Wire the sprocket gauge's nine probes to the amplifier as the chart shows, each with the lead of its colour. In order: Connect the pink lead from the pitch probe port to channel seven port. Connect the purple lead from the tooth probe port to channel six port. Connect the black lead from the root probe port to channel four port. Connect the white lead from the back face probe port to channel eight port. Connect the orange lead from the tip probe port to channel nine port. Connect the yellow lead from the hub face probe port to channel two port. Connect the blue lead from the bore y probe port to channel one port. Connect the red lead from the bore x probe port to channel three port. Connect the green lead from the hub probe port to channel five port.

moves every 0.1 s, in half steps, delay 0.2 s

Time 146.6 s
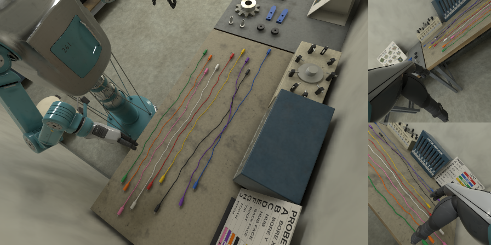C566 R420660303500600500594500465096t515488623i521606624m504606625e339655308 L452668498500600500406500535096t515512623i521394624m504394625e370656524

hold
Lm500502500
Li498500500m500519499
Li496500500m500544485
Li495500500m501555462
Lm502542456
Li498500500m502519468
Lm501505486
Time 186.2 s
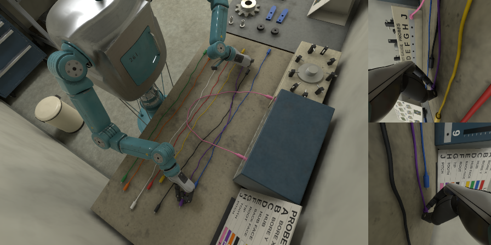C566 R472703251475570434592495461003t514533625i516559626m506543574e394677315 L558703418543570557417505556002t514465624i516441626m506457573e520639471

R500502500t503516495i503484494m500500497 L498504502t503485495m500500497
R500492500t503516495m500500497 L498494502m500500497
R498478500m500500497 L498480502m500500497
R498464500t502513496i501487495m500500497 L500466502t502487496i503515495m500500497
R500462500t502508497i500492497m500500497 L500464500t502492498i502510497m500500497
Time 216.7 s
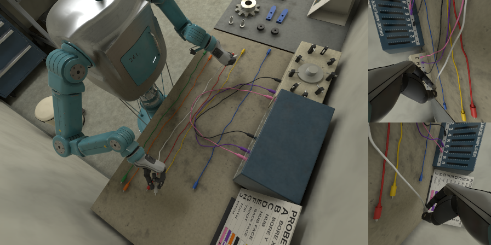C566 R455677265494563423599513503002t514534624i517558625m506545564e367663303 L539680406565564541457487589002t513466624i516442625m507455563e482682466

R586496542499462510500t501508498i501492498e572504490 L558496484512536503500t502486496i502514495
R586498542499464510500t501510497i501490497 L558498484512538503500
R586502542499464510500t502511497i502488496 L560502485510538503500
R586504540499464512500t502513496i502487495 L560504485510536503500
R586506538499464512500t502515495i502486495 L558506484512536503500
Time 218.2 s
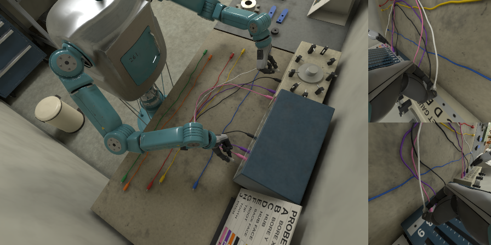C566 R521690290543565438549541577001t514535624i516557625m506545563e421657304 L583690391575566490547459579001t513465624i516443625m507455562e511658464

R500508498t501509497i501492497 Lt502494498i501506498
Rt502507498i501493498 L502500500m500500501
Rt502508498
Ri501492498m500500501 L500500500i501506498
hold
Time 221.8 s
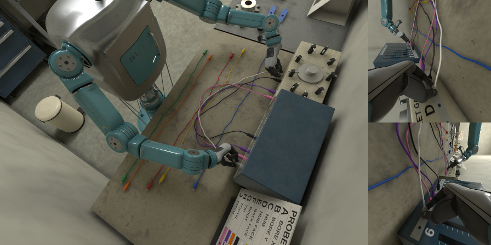C566 R527693285560570462549505587000t516536624i516558626m506545563e423658306 L589693388561572469551494586000t516464624i517443625m507455563e513655456

Rt500499500 Lt500501500
Rt500499500i500502500 Lt500501499i500498499
R500500498498500500500t500498500i500502500 Lt500501500i500498500
Rt499495499i499505499m500500502 Lt500503500i500496500
Rt499495500i499506499 Li499496500
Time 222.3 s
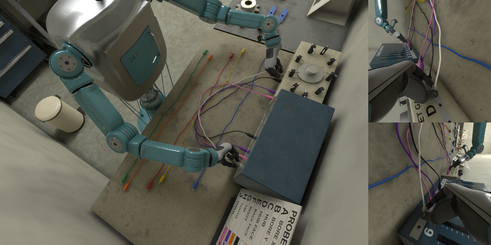C566 R527693285559570458550510586004t517534625i516560626m507545563e422657305 L589693387564572471550489586004t516467624i517441625m507455563e513656457

Ri499504499m500499507 Li499496500
Rm500499504 Li499496501
R500498504t499500500i499503501m500499507 L498498500i500496501
R491482509i499503501m500500505 L489484505i500496501
R477466511500502500500i499503501m500500505 L479468512500496500500
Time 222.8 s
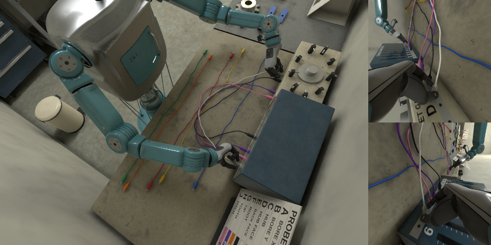C566 R527693285559569458550510586010t516528625i515563625m507543568e422657305 L589692387564572471550490586008t516470624i516438625m507455563e513656457

R455456509500516500500i500499500 L468460519500484500500t500501500i499500500m500501504
R435456503502530498500 L457468521498472500500m500501507
R424466498502536496500 L451476523496464498500t499501500m499502507
R419478491502538496500e422530497 L449484523496462498500e459538544
R417486487500538496500 L447488522496464500500m500501503e456538531
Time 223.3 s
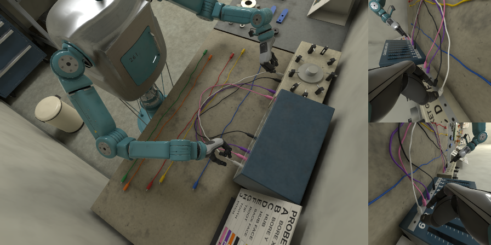C566 R513683287551569448565509576010t515529624i515565626m507543574e407661301 L580684393568571483534490594009t516470624i516436625m507457569e507661470

R417490485500538496500 L447490522496464500500m500500502
R417492483502538496500 L447492522496464498500m500500502
R417496483502538496500 L449496523496462498500m500499502
R418498481500538496500 L449498523496462500500
R420500479500538496500 L447500522496462500500
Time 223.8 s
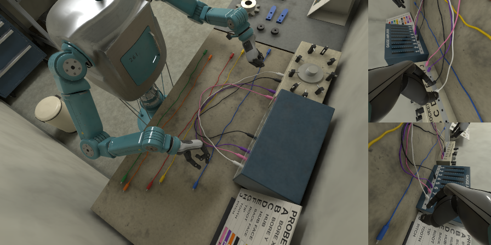C566 R490680282533568434587505549010t515529624i515565626m507543574e387667303 L566682400572569504500493600009t515471624i516436625m506458573e496671476

R420502477502540496500e449518526 L449500524496462500500m500499501
R418504475502540498500e452518531 L449502524496464498500
R420506475500538498500e452516531 L449504524496464498500
R421508473500538498500e454514531 L449506523498462498500
R421512471500538498500 L449506523498462500500
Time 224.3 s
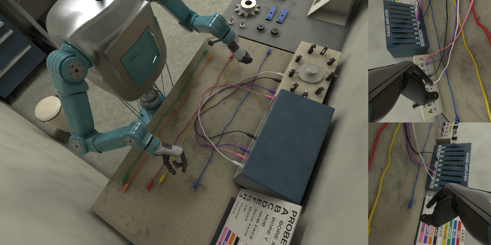C566 R469680276512568428598501518010t515529624i515565626m507543574e375671308 L553682407568569523470498595010t515471624i516436625m507456574e485678474

R423514469500538496500 L449508523498464500500
R423516467502538496500 L451512523498464498500
R423518465502538498500 L451514523498462498500
R428522462500538498500 L453518521498462500500
R432526460500538496500 L456522519496464500500e460510483
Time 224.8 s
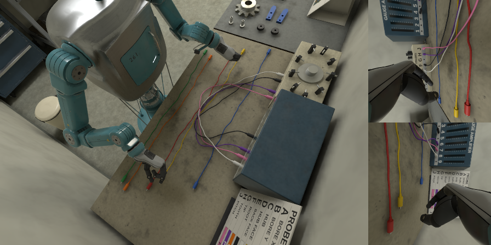C566 R445684267487569429598498480010t515529624i515565626m507543574e362674319 L538685414556570545436501577010t515471624i516436625m507456574e469686467

R438532457500538496500 L462530516496464498500e475506493
R448534458500534498500 L468534513498468498500e479504494
R466530466500526500500 L481530508500476500500
R482520478500516500500 L492520501500486500500
R493510489 L498512500500492500500
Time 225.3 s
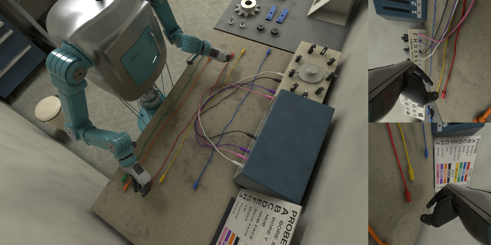C566 R429692257468570437587496450010t515529624i515565626m507543574e360677326 L528692419541571558416504555010t515471624i516436625m507456574e461688464

L500504500500498500500
R500500500500500500500
hold
B498500500
B490500500
B476499500
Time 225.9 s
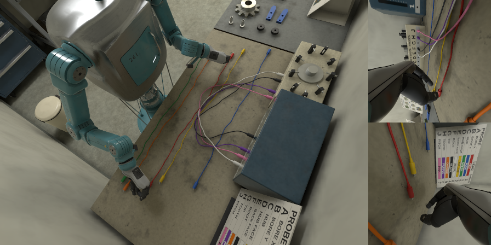C566 R428693255466571438585495448010t515529624i515565626m507543574e361678327 L527694419539571559415504552010t515471624i516436625m507456574e460688463

B463499500
B457499501
B462499501
B476500500
hold
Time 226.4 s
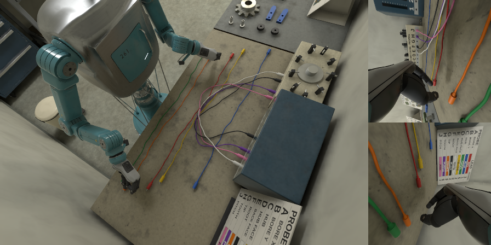C566 R413693264466571438585495448010t515529624i515565626m507543574e345678336 L512693428539571559415504552010t515471624i516436625m507456574e444688473

hold
hold
hold
hold
hold
